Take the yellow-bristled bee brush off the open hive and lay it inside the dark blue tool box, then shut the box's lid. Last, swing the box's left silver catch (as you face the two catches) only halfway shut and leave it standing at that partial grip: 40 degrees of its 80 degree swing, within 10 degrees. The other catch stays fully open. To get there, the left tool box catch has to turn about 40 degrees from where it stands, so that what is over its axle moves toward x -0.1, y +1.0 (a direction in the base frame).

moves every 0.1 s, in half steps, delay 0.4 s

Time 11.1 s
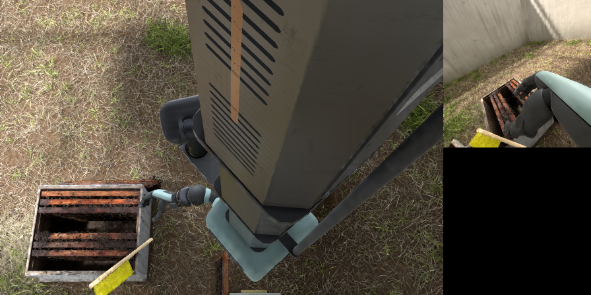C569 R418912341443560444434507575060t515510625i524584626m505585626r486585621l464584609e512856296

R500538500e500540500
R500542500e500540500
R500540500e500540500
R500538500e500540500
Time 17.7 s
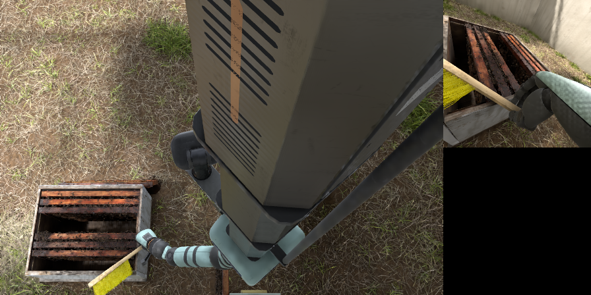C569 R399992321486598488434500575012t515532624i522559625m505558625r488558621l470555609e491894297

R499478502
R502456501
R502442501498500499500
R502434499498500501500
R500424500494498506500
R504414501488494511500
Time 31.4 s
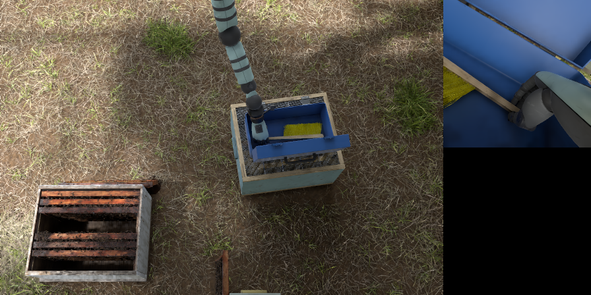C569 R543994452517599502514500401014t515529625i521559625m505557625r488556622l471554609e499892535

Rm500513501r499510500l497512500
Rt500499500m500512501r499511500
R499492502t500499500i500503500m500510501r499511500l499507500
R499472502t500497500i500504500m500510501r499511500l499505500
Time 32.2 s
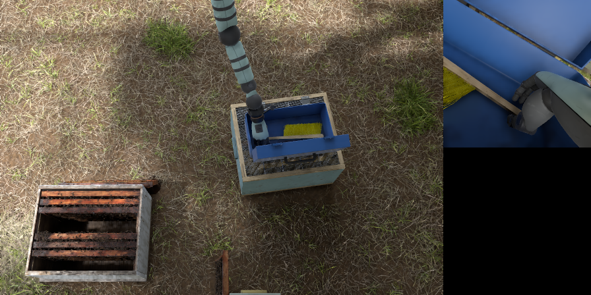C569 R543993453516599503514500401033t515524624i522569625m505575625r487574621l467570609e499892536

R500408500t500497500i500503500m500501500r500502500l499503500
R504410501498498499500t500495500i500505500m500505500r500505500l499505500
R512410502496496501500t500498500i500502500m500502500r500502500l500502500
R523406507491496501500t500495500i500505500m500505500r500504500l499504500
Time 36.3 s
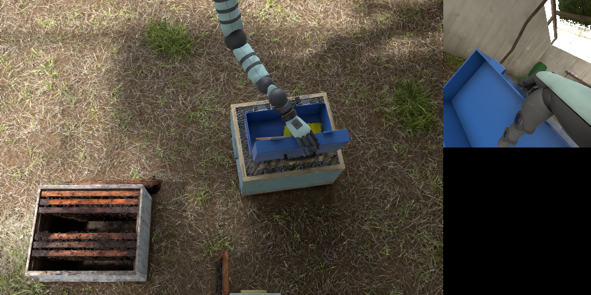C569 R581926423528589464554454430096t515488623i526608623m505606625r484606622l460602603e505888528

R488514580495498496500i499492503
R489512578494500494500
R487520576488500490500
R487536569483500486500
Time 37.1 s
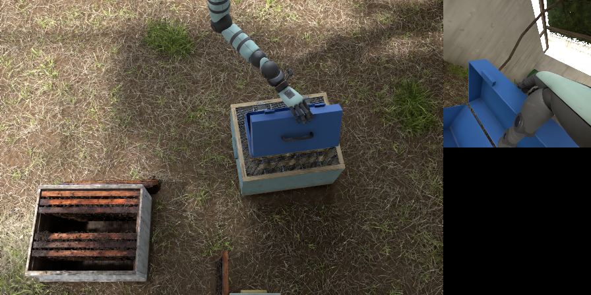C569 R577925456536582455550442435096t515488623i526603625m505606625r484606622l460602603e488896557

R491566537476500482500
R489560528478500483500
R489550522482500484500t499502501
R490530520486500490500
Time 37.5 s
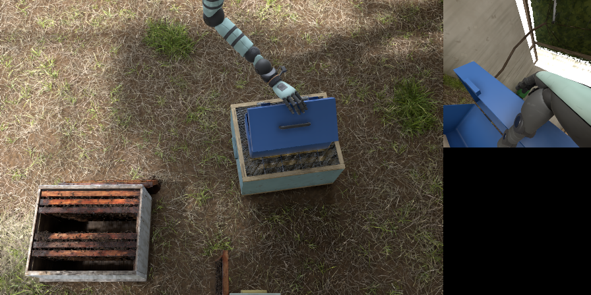C569 R574937469545569443542427446096t515487623i526604625m505606625r484606622l460602603e481896565

R492512520490500493500t499503501
R492508519
R497508516
R499506518t499503501
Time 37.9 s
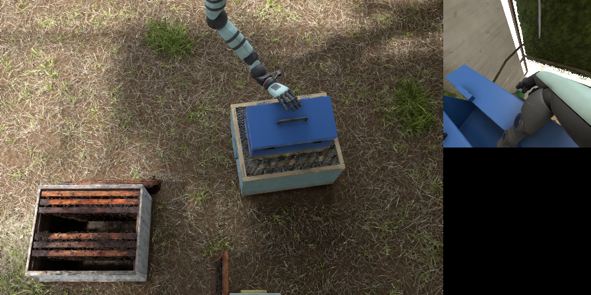C569 R572950476553552433531414459096t516486622i526605625m505606625r484606622l460602603e486896560

R499504525
R495504530t501500500
R496504528t501499500
R498502514
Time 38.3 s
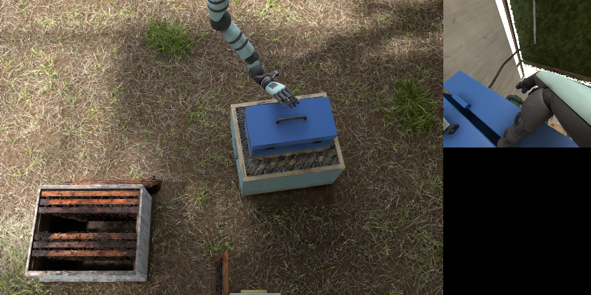C569 R570952480554547430529412463096t515487623i526605625m505606625r484606622l460602603e489896559

R501500502
hold
hold
R498502514510498495500
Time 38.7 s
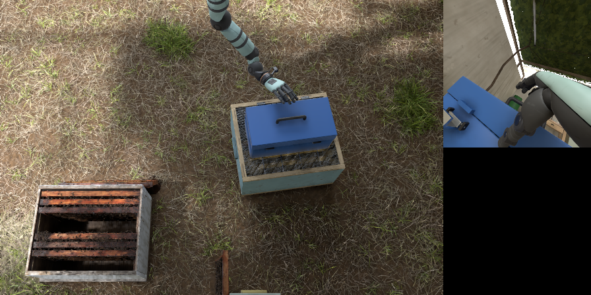C569 R570953486554547430529412463096t515489623i526605625m505606625r484606622l460602603e489896559

R496504528522494488500
R493506544533490481500
R492506554541488475500
R493508558546488472500
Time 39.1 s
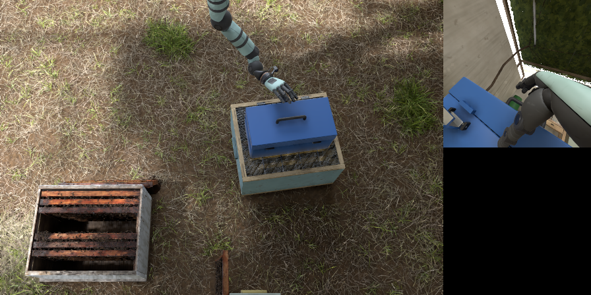C569 R570953487554547430529412463096t515488623i526605625m505606625r484606622l460602603e490896559

R493508558549488471500
R493510558549488471500
R494512555549488471500
R499512546551492472500
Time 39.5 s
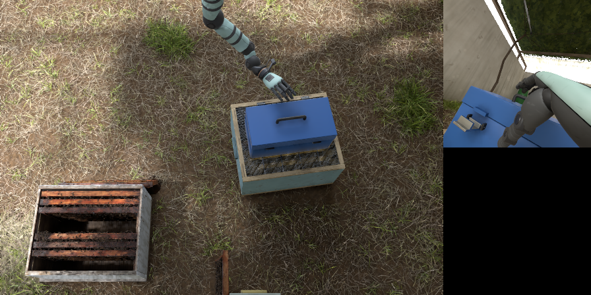C569 R569954496565553446520420444096t515488623i526605625m505606625r484606622l460602603e479896562

R503512537550494473500
R508514523552498474500
R510516509552502474500
R513518500553506477500
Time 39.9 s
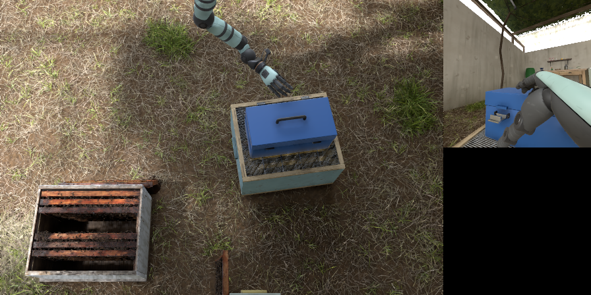C569 R568957510581552473510442419096t515488623i526605625m505606625r484606622l460602603e469895562

R515518492553506478500
R516516490553506478500
R516518490552508480500
R515518492552508480500
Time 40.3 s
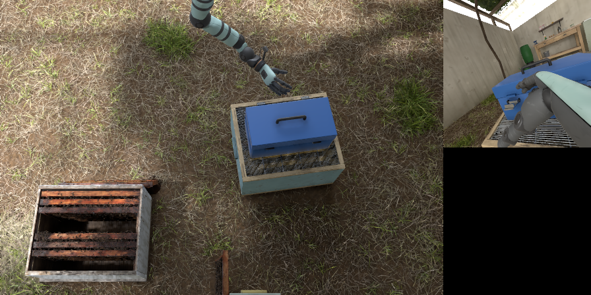C569 R570959516591541493503477403096t515488623i526605625m505606625r484606622l460602603e466894562

R515518492553506478500
R515520492555506479500
R515520492552508480500
R516516495548508481500
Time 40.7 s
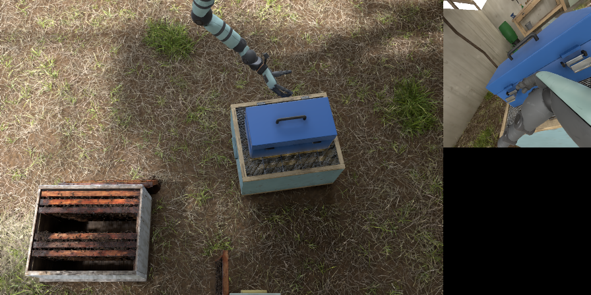C569 R573962515596527501498513401096t515488623i526605625m505606625r484606622l460602603e468895566

R514516496545506482500
R509512497533504487500
R505506497521502492500
R502504499
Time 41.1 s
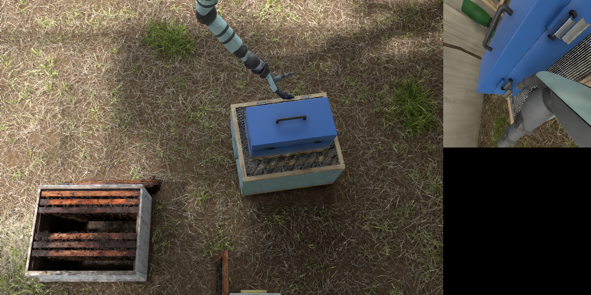C569 R577966513599510503498552415096t515488623i526605625m505606625r484606622l460602603e473895568

hold
R500500500500500500500
hold
Ri500501500
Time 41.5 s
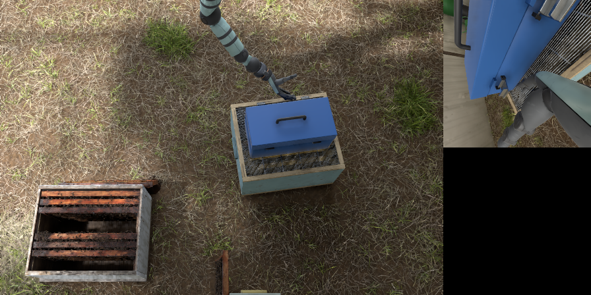C569 R579968512600497500502576435096t515488623i526605625m505606625r484606622l460602603e477896567

Rt517511503i501507497m500503500r500501500
Rt547538497i502515493m500516497r499508498l500502499
Rt558568479i503530481m500530490r498516494l498508495
Rt536585459i503530478m500538481r497529484l497514489
Rt494579455i503521481m500525485r497526482l496516486
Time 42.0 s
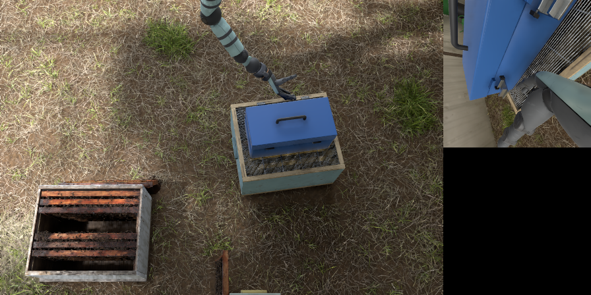C569 R579969512600496500503577436096t515488623i526606624m505606625r484606622l460602603e478896566

Rt477549471i501511488m500512491r498518485
Rt486516491i500503496m500506493r499506495l499506494
Rt494501502i500499501m500496503r500499501l499502497
Rt495493510i499489510m500449522r503476516l502493506
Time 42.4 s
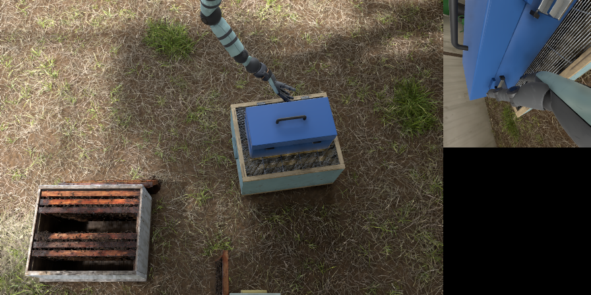C569 R579969512600496500503577436066t579555604i529634607m505638615r482625614l459609598e478896566

Rt488487515i498479516m500401501r507423514l510456517
Rt479483514i497475516m500405458r508402474l516423494
Rt480487508i498483509m500447442r505429441l514430458
Rt487493502i499494502r501475447l506465453
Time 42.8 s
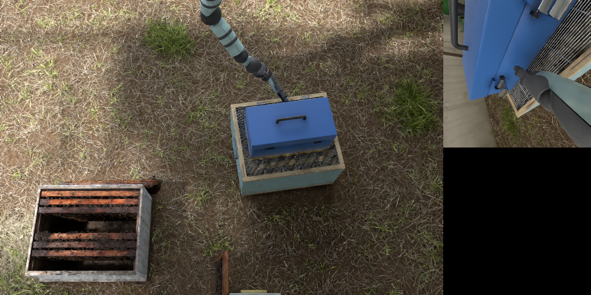C569 R579969512600496500503577436030t561600576i530641600m505651605r480642601l456620588e478896566

Rt493495501i500500499
Ri500503498m500500493r500501493
R504500501i500503498m500501495l500501495
R516498501i500504497
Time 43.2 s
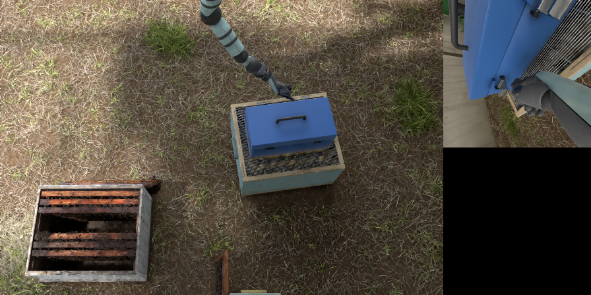C569 R579969512600496500503576436000t540584593i526610623m505541580r489538583l473541584e478896566

R531496501i500504497
R540496500
R540494500
R529492501
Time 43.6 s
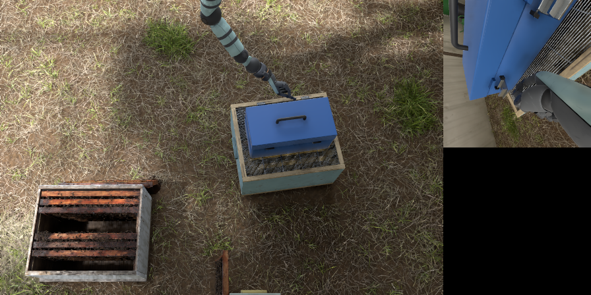C569 R579969512600496500503576436000t533579594i526606624m505540566r489537559l473535558e478896566

R519488500
R509484497
R505482497i500504497
R506480495i500504497
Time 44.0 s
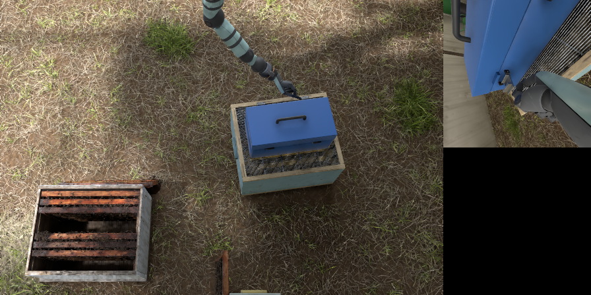C569 R586968512600496500503576436000t533578594i526606624m505541564r489537559l473536554e482896563

R504480493i500504497
R502478492i500503496
R500480494
R500482492i500502496
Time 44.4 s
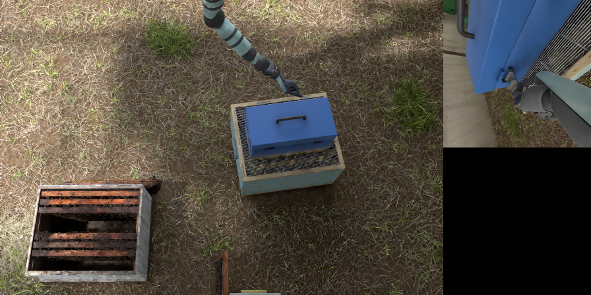C569 R590966512600497499502577436000t533578594i526607624m505541564r489537559l473536554e481896563

R499482489
R500482487i500499498
R500482487i500500499
hold
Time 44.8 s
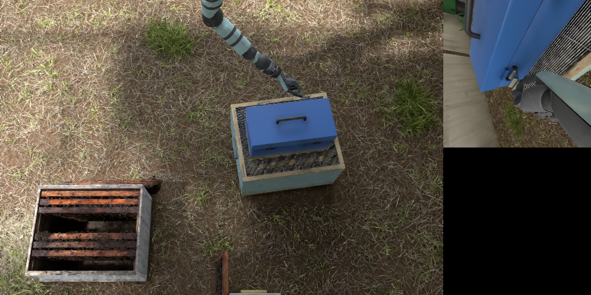C569 R590961512600497500503577437000t533578594i527611621m505541564r489537559l473536554e480896564

hold
Ri500500501
Ri500499501
R497500495i500499501
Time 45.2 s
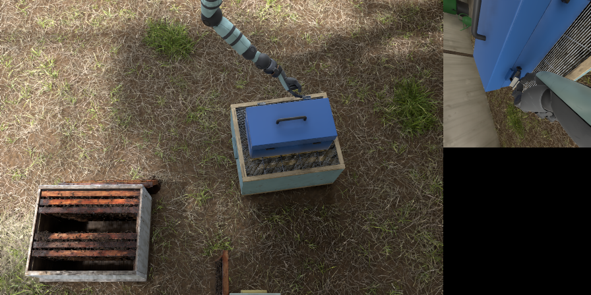C569 R591958511600496500503577437000t533578594i527611618m505541564r489537559l473536554e479896565

R497508503498502501500i500499501
R493514515497502503500i500499501
R484506531496502513500i500497502
R477488541497500524500i500498502
R474470544495500530500i500500501
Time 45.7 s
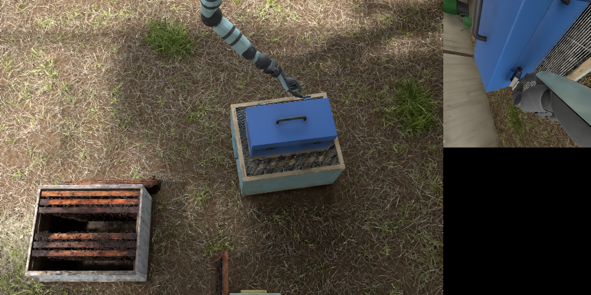C569 R591958511600496500503577436000t533578594i527610619m505541564r489537559l473536554e478896565

R476458539493500536500i500502500
R482450532495498538500
R485444527497498539500
R487444521495500536500
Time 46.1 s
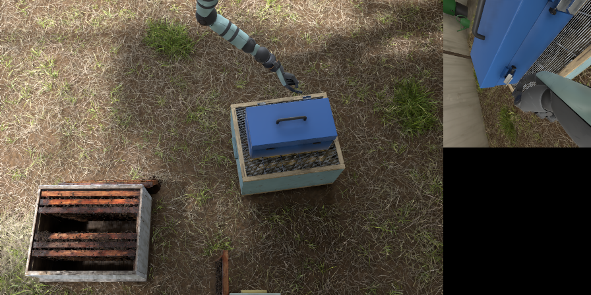C569 R588958517600506499495576435000t533578594i526608621m505541564r489537559l473536554e473895566

R490448520496498534500
R493458515498498529500
R496470511498500520500
R500486508498500512500
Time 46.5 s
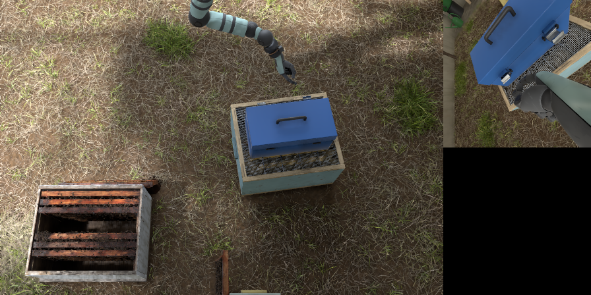C569 R582949524594534499475568432000t533578594i526610621m505541564r489537558l473536554e465894563

hold
R501500498
hold
hold
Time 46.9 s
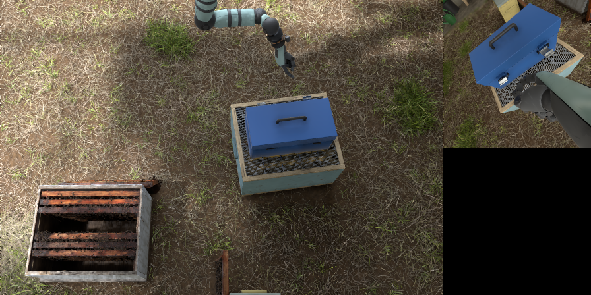C569 R580940528585553499461560430000t533578594i526610621m505541564r489537558l473536554e471895559

hold
Rt500498501
Rt499486514i500499501m500498510r500499504l500500501
Rt494461528i500497502m500508538r501497522l501496512
Rt489427529i500496503m500536556r499524556l500504538
Rt487433516m500559546r496561557l493537552
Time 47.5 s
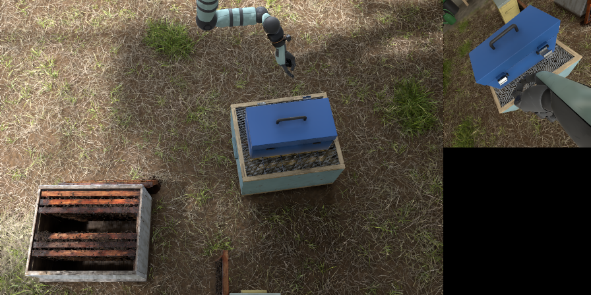C569 R580940528584554499460559430000t533578594i526610621m505541564r489537558l473536554e473896559

Rt487450500m500551522r495564535l487565535
Rt492475495m500528504l488559508
Rm500515500r498517498l494527495
Rr499510498l498510495
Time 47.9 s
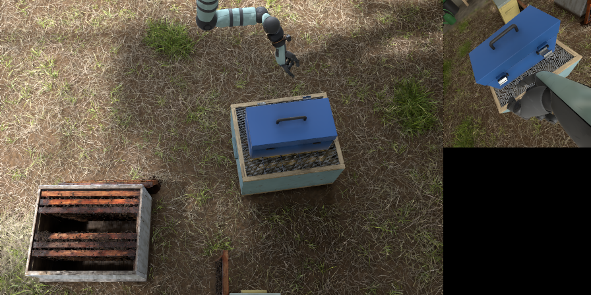C569 R580940528584554498460559430023t528540624i526608623m505548604r490535588l474532571e473896559

hold
hold
Rr500501500
hold
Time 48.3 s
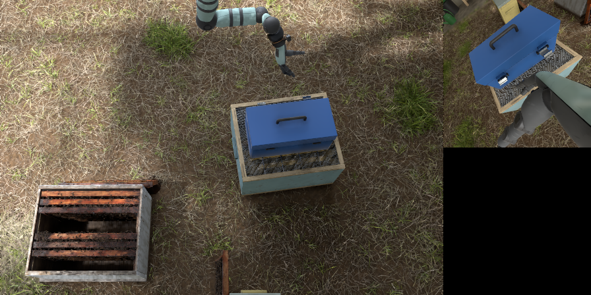C569 R580940528584554498460559430096t516489623i526606624m505601626r484600623l461598605e473896559

hold
hold
hold
hold
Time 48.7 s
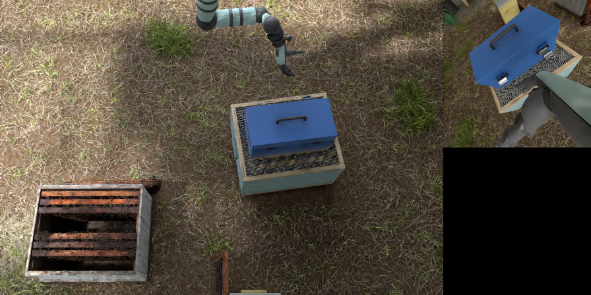C569 R580940528584554498460559430096t515487623i526606624m505606626r484606621l460602603e473896559

hold
hold
hold
hold
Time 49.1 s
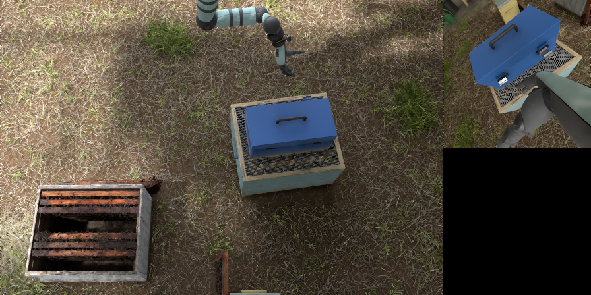C569 R580940528584554498460559430096t515487623i526606624m505606626r484607621l460602603e473896559

hold
hold
hold
hold
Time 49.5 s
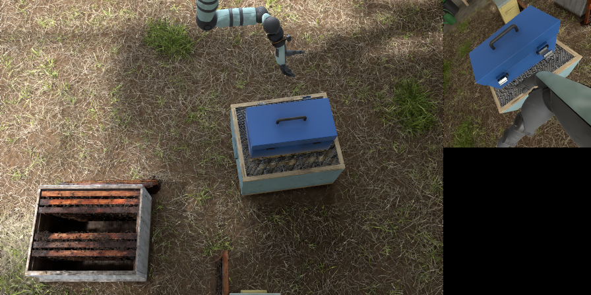C569 R580940528584554498460559430096t515487623i526606624m505606626r484607621l460602603e473896559

done
